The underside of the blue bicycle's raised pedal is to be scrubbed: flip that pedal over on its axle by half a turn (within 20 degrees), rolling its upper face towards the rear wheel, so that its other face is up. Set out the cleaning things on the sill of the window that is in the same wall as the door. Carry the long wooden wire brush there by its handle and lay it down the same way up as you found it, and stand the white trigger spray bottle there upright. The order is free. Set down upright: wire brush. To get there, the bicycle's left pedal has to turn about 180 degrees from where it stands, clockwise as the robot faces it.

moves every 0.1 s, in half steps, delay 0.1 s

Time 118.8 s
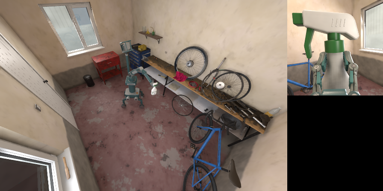C547 R551788565514456411401500485029

B506452481
B507448480
B507445479
B506443478
B506440476
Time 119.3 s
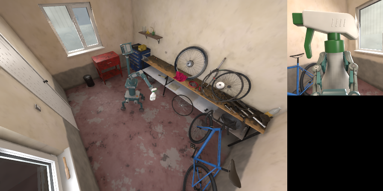C547 R542788525506456410400500493029

B507437475
B508436475
B508434474
B507432473
B507430473
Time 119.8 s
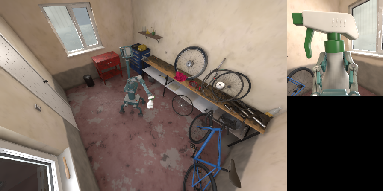C547 R527788480497456410400500503029

B508429473
B508428472
B508427472
B508426471
B508426471
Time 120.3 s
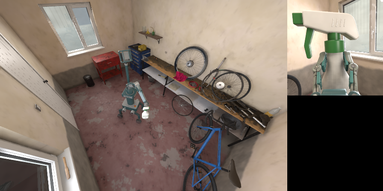C547 R507788435489456411401500512029

B508425471
B509425471
B509425471
B508426471
B508426471
